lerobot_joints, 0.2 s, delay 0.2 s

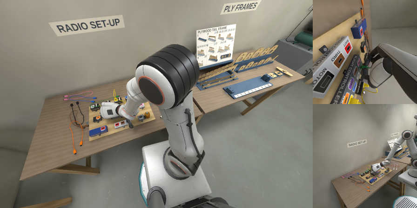R joints -36 15 138 -11 -41 -37, 512 359 46, 74 8 -66, -6 100 6, 0, tips 22 54 153, 27 82 156, 9 64 89, -15 61 79, -31 59 72. Torso joints 508. Base. Camera 11 139 714, 57 -15 -81, -25 -97 0
{"j1.pos": -35.7, "j2.pos": 15.3, "j3.pos": 138.3, "j4.pos": -11.4, "j5.pos": -41.0, "j6.pos": -37.4, "grip.pos": 0, "thumb_x.pos": 22.1, "thumb_y.pos": 53.7, "thumb_z.pos": 153.1, "index_x.pos": 26.7, "index_y.pos": 82.3, "index_z.pos": 155.6, "middle_x.pos": 9.4, "middle_y.pos": 64.0, "middle_z.pos": 88.6, "ring_x.pos": -14.5, "ring_y.pos": 60.8, "ring_z.pos": 79.1, "little_x.pos": -31.2, "little_y.pos": 59.2, "little_z.pos": 72.0, "t1.pos": 507.8, "forward.pos": 0.0, "left.pos": 0.0, "turn_left.pos": 0.0}

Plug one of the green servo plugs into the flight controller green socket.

{"j1.pos": -36.5, "j2.pos": 16.0, "j3.pos": 138.6, "j4.pos": -7.5, "j5.pos": -41.1, "j6.pos": -39.8, "grip.pos": 0, "thumb_x.pos": 28.7, "thumb_y.pos": 73.6, "thumb_z.pos": 143.8, "index_x.pos": 30.2, "index_y.pos": 61.6, "index_z.pos": 144.2, "middle_x.pos": 9.4, "middle_y.pos": 64.8, "middle_z.pos": 88.4, "ring_x.pos": -14.9, "ring_y.pos": 61.3, "ring_z.pos": 78.5, "little_x.pos": -30.5, "little_y.pos": 59.1, "little_z.pos": 72.1, "t1.pos": 507.3, "forward.pos": 0.0, "left.pos": 0.2, "turn_left.pos": 0.0}
